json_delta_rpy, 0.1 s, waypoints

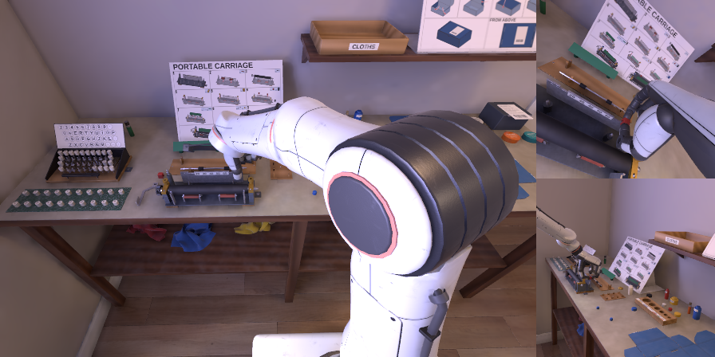R 624 235 56, 4 0 -100, 100 -5 4, 0, tips 24 51 154, 26 81 156, 10 64 89, -14 61 80, -31 59 72. Base. Camera 23 156 628, 71 -2 -71, -2 -100 0

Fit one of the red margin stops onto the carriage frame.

{"arm": {"position": {"x": -0.1, "y": 6.9, "z": -2.2}, "rotation": {"roll": -2.0, "pitch": 0.0, "yaw": 0.0}, "thumb": {"thumb_x": 1.1, "thumb_y": 8.1, "thumb_z": -3.2}, "index": {"index_x": 1.4, "index_y": -8.0, "index_z": -4.5}, "middle": {"middle_x": 0.0, "middle_y": -0.9, "middle_z": -0.3}, "ring": {"ring_x": -0.4, "ring_y": -0.4, "ring_z": 0.1}, "little": {"little_x": 1.0, "little_y": -0.8, "little_z": 1.4}}, "base": {"forward": 0.0, "left": -0.3, "turn_left": 0.0}}
